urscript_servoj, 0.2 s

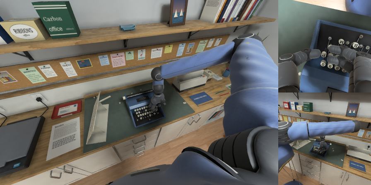R joints 98 55 -121 126 -74 -15 60, 562 -360 94, 2 -13 -99, -16 98 -13, 18, tips 0 -22 159, 15 19 160, -15 18 157. Torso joints 784. Base. Head -20 45. Camera 132 -34 802, 66 -24 -71, -34 -94 0
servoj([1.7143, 0.9610, -2.1173, 2.2038, -1.2917, -0.2559, 1.0491])
rq_move(225)
set_thumb([0.000, -0.022, 0.159])
set_index([0.015, 0.019, 0.160])
set_middle([-0.015, 0.018, 0.157])
set_torso([0.784])
set_base([0.000, 0.000, 0.0000])
set_head([-0.3482, 0.7847])

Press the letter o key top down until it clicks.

servoj([1.7079, 0.9664, -2.1072, 2.2030, -1.2990, -0.2532, 1.0468])
rq_move(223)
set_index([0.015, 0.020, 0.160])
set_middle([-0.015, 0.021, 0.160])
set_torso([0.787])
set_base([0.000, 0.000, 0.0002])
set_head([-0.3467, 0.7843])
